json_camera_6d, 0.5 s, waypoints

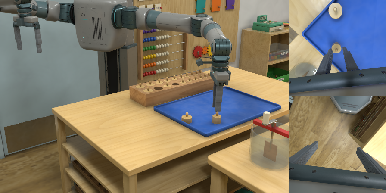R -590 -244 1841, 1 93 36, 87 17 -47, 128. L 309 43 1547, 0 93 36, -4 -36 93, 34. Base. Camera 1432, -1 -94 -35
{"right": {"position": [-0.590, -0.244, 1.841], "rotation": [0.495, -0.315, 0.810, 0.869, 0.166, -0.466], "gripper": 0.128}, "left": {"position": [0.309, 0.043, 1.547], "rotation": [-0.999, 0.018, -0.041, -0.045, -0.361, 0.931], "gripper": 0.034}, "base": [0.000, 0.000, 0.000]}

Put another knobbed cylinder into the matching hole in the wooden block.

{"right": {"position": [-0.590, -0.245, 1.842], "rotation": [0.495, -0.316, 0.810, 0.869, 0.165, -0.467], "gripper": 0.128}, "left": {"position": [0.312, 0.052, 1.545], "rotation": [-0.999, 0.026, -0.039, -0.045, -0.356, 0.933], "gripper": 0.034}, "base": [0.000, 0.000, 0.000]}
